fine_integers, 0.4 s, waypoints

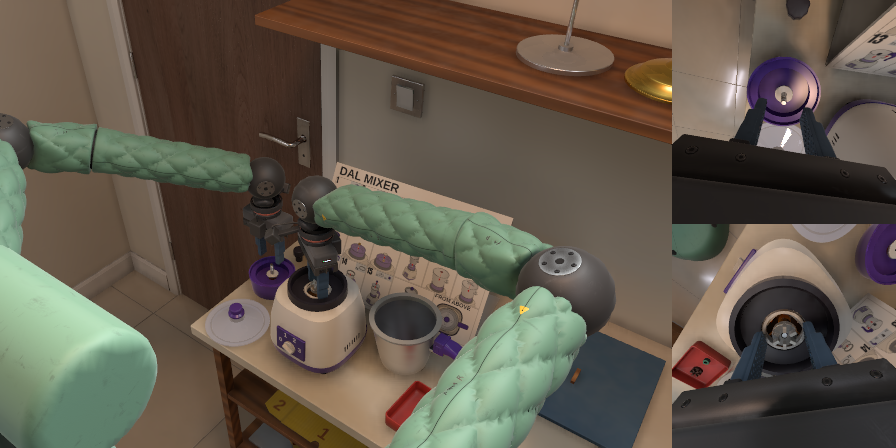R 695 201 168, 0 0 -100, 52 85 0, 46. L 760 399 100, 0 0 -100, 4 -100 0, 42. Base. Camera -12 -413 1039, 62 50 -61, 63 -78 0
69542,20143,16809,8567,30221,-8,4581,76011,39950,10030,31385,684,-2,4243,0,0,0

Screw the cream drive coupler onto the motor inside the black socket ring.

69562,20112,16797,-5253,30977,-21,4581,76039,39939,9988,31388,684,43,4243,-60,45,0
